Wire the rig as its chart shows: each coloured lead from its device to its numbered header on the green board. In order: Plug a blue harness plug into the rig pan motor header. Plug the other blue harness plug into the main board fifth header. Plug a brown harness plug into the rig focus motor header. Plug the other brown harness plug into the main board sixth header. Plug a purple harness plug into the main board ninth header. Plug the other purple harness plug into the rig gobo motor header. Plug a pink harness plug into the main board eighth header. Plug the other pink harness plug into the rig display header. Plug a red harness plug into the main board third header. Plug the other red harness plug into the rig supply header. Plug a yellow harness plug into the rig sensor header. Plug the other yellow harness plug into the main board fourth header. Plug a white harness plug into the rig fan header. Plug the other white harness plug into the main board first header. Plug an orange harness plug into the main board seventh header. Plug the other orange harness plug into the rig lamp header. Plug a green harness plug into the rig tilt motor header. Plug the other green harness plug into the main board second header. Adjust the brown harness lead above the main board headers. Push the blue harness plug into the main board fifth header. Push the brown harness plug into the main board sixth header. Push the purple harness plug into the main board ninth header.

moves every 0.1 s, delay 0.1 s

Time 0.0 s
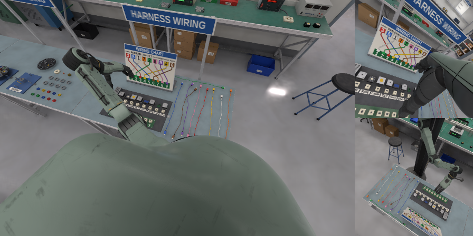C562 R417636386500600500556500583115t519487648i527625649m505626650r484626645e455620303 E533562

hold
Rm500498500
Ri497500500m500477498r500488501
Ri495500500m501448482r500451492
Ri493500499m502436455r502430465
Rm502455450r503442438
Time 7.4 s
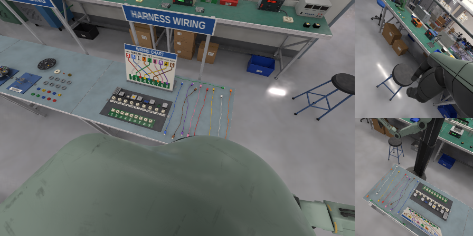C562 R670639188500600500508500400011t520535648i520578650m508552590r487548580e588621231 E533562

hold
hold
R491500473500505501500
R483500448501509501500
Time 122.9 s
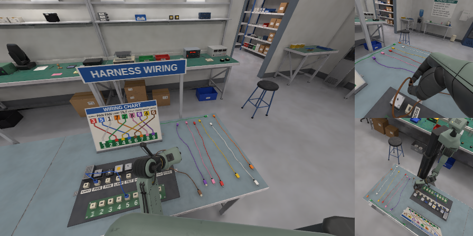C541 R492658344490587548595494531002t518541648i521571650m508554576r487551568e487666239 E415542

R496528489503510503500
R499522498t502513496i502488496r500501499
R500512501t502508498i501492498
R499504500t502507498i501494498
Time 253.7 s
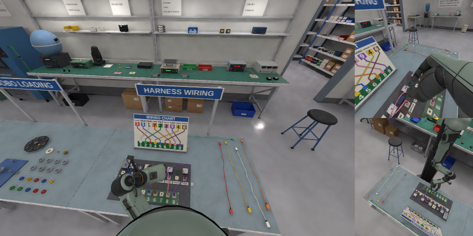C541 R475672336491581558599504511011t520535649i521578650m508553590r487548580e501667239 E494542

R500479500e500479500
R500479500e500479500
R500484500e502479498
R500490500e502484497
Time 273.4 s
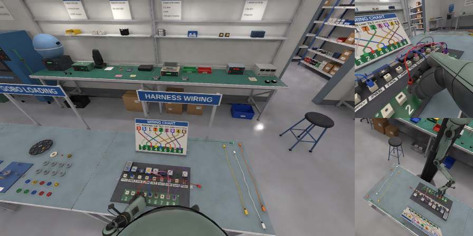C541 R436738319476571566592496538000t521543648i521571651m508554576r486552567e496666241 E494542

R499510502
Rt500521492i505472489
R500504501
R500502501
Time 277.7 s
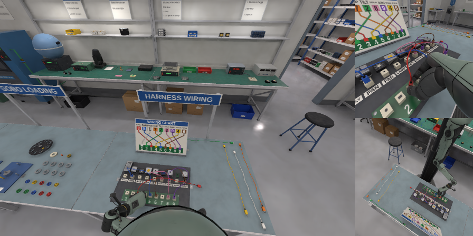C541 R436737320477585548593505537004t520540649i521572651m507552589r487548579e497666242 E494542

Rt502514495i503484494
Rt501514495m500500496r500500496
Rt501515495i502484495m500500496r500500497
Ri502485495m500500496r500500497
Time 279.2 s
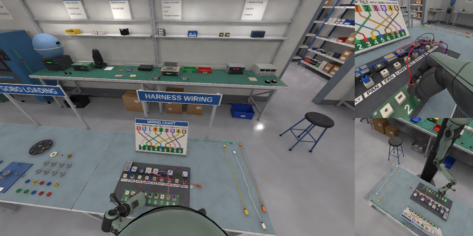C541 R436737320477585548593505537002t520541648i521571650m508554576r487552567e497666241 E494542

R498502500503503495500t503526490i505474489
R498503500i505473489
R499505501500501499500
R500508501
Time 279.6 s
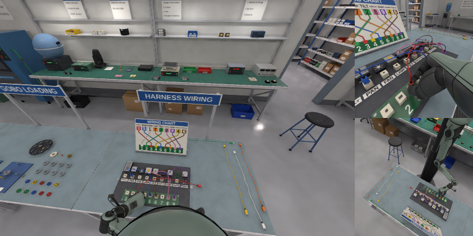C541 R436737320482584551594500534001t520542648i521570650m508554576r487552567e493666243 E494542

R501511501
R500512501
R500511501
R500508501
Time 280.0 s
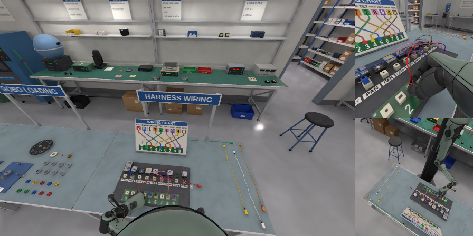C541 R435738321482584552594500534001t521542648i521571650m508554576r487552567e492666244 E494542

R500505501
R501503501
R501501501
hold
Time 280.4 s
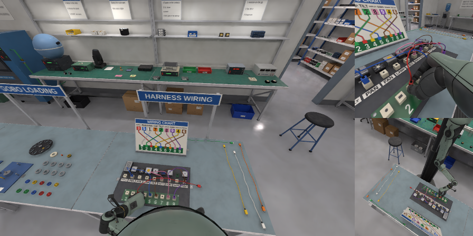C541 R436737320482584551594500534001t520542648i521571650m508554576r487552567e493666243 E494542

hold
Rt502519493i504479492
Rt500507498i501493498
Rt500499500i499500500
Ri499501500
hold
R500501500t500500499i500501500
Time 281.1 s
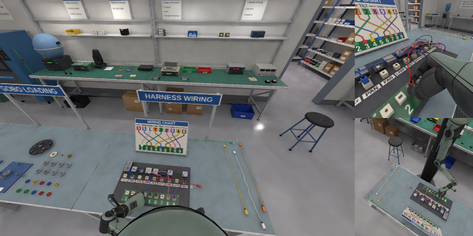C541 R436737320482584551594500534004t520540648i521572651m508554576r487552567e493666243 E494542

Rt500498500i500503500
Rt500494500i499506499m500499503r500498503
Rm500500505r500497507
Rt500497501i500503500m500497507r500497508
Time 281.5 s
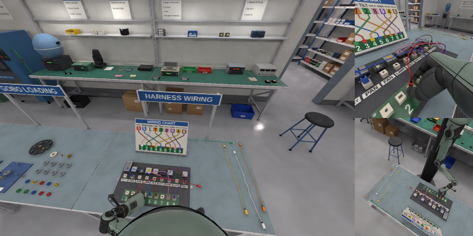C541 R436738320482584550594500534010t520536648i521577650m508553578r487551569e493666243 E494542

Rm500499508r500498507
Ri500499500m500501505r500500505
R501498499m499502504r500500504
R502489495m499500503
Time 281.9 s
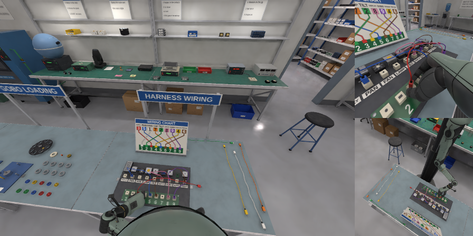C541 R436737320482584550594500534012t520534649i521578650m508553586r487549578e493666243 E494542

R503478490m500500503
R505464485m500500502
R509455486500500499500
R519457501498497496500
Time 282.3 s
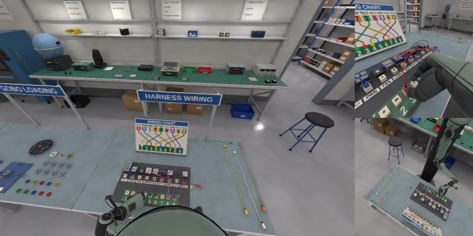C541 R438725315482585550594500534012t520534649i521578650m508553589r487548580e498666241 E494542

R530465518495493492500
R539478530493491488500
R544488536493491486500
R547494534493491484500
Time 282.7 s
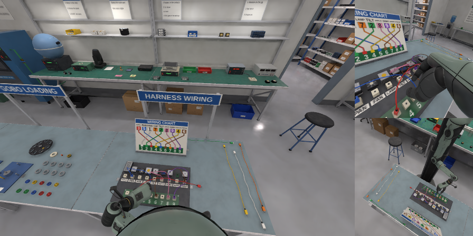C541 R452713323489591540589491544012t520534649i521578650m508553589r487548580e505666237 E494542

R549496530493491483500
R552498527492491483500
R554499524492492483500
R555499520491492482500
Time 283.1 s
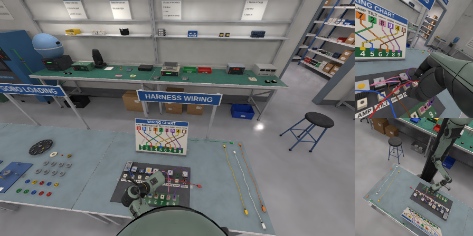C541 R475711335506596527578479559012t520534649i521578650m508553589r487548580e507666234 E494542

R555500516489492481500
R556501513488492481500
R556502510487491481500
R556507506484490480500
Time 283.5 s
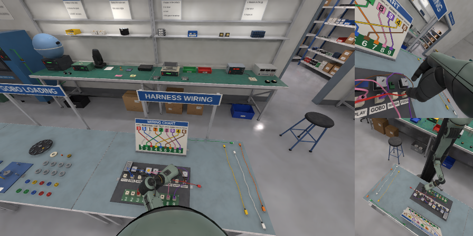C541 R500712341529595512563472573012t520534649i521578650m508553589r487548580e505666232 E494542

R555513502481489479500
R551519498479488479500
R547525495477487480500
R541531494477488483500
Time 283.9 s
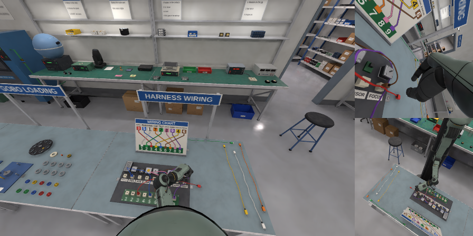C541 R524718340555583491541482589012t520534649i521578650m508553589r487548580e503666232 E494542

R534534494481490486500
R520531496489494492500
R506524499
R501513500
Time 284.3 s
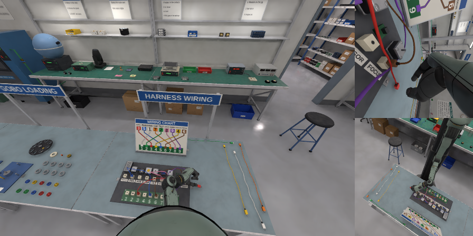C541 R537731337569569480529499596012t520534649i521578650m508553589r487548580e502666236 E494542

hold
R500500500500500500500
hold
R501501500500500501500
R506505498501498506500
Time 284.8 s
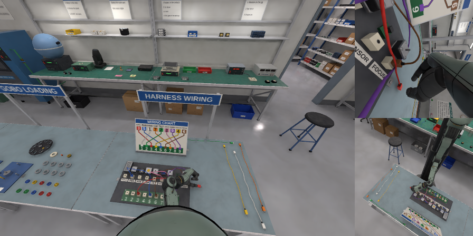C541 R537733337569569480529498596012t520534649i521578650m508553589r487548580e502666237 E494542

R512509495503495511500
R515515493504494514500
R515518494504495513500
R510517497503497508500
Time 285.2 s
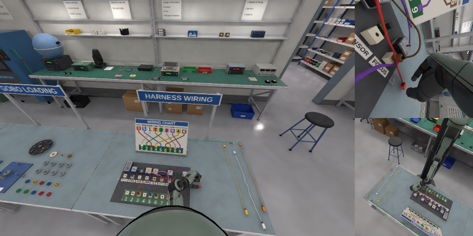C541 R541737336560579486523499597012t520534649i521578650m508553589r487548580e501666231 E494542

R503515499502499504500
R500509500
hold
hold
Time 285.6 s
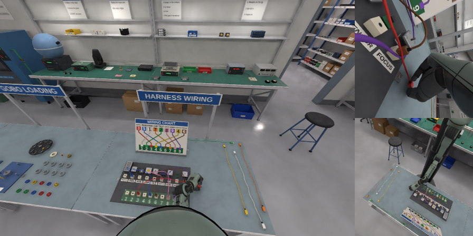C541 R543744335553584490521498598012t520534649i521578650m508553589r487548580e500666229 E494542

Rt500501499
hold
Rt500505500i500497500
Rt500504500i501495500
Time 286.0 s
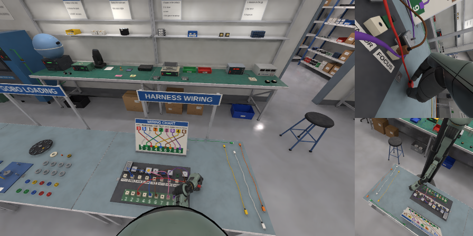C541 R543744335553584490521498598011t520535648i521578650m508553589r487548580e500666230 E494542

Rt500504500
Rt500505500i500495500
Ri500496500
Rt499500500i500499500
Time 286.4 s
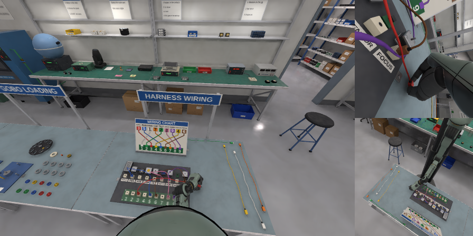C541 R543744335553584490521498598004t520540649i521573650m508553589r487548580e500666230 E494542

Rt500505498i501494498m500500499r500500499
Rt501511496i502489496m500500496r500500496
Rt502515495i502486495
Rm500500496r500500496
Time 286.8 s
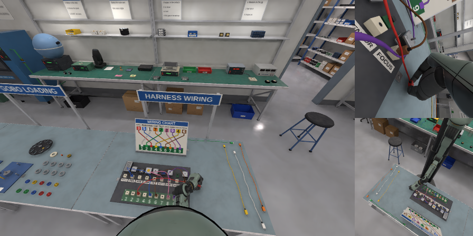C541 R543744335553584490521498598002t519541648i522571650m508553588r487548578e500666230 E494542

Rt502515496m500500496r500500497
Rm500500496r500500497
Rm500500496r500501497
hold
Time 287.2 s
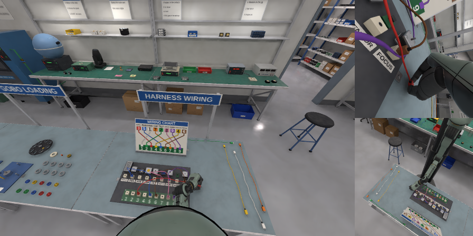C541 R543744335553584490521498598002t519541648i521571650m508553582r487548573e500666230 E494542

Rm500500496r500501497
hold
Ri502486495m500500497r500501497
Rm500501498
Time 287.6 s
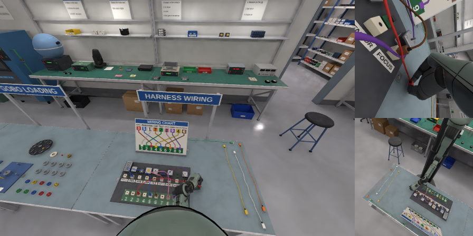C541 R543744335553584490521498598002t519542649i521571650m508553577r487550569e500666230 E494542

hold
Rr500501499
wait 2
R499487501
R497473503502501501500
R490461509507506503500
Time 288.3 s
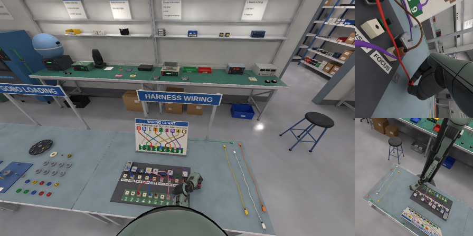C541 R543740336553584491521497598002t519542649i521571650m508554576r487551567e500666229 E494542

R482454517512510506500
R475451522516514509500
R471452524518516511500
R468453522519516512500
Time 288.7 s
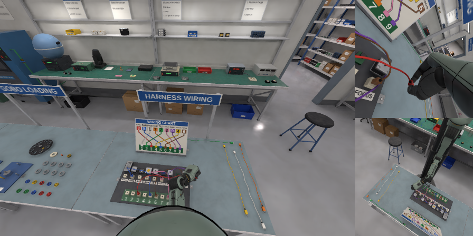C541 R534720344543590500538481591002t519542649i521571650m508554576r487551567e501666228 E494542

R465455519520517514500
R461456514520517516500
R458458510519517517500
R458458506519516517500
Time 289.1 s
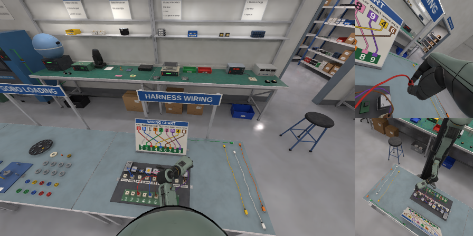C541 R517700352525595520564468569002t519542649i521571650m508554576r487551567e503666231 E494542

R458458503520516518500
R458457498520516519500
R459456494520515520500
R461456489519515522500
